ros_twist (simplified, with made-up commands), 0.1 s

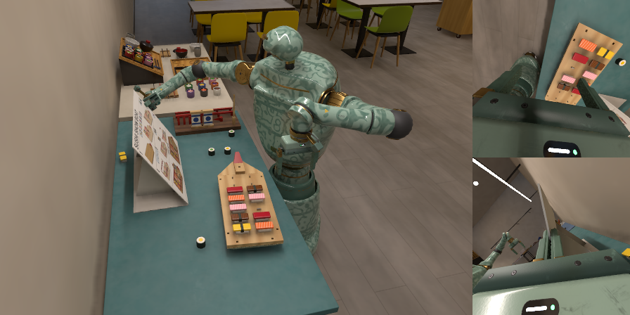R 515 -496 989, 63 72 28, 74 -46 -49, 3. L 439 304 1021, -1 0 -100, 86 -50 0, 110. Base. Camera 1248 824 1713, -58 -58 -57, -71 70 1

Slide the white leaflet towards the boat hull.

right_twist: {linear: {x: 0.027, y: 0.110, z: -0.008}, angular: {x: 0.00, y: 0.00, z: 0.00}}
right_gripper: {position: 0.000}
left_twist: {linear: {x: 0.000, y: 0.000, z: 0.000}, angular: {x: 0.00, y: 0.00, z: 0.00}}
left_gripper: {position: 0.110}
cmd_vel: {linear: {x: 0.000, y: 0.000}, angular: {z: 0.00}}
